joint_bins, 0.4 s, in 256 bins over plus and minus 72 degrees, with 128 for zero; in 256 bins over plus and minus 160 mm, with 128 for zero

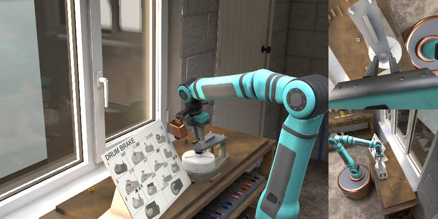R joints 18 -16 121 -16 73 -92, 450 -193 905, -5 -27 -96, -98 21 0, 27. Base. Camera -387 1252 1564, 55 -78 -31, -82 -58 1

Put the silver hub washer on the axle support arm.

128 128 128 128 128 128 1 128 128 128
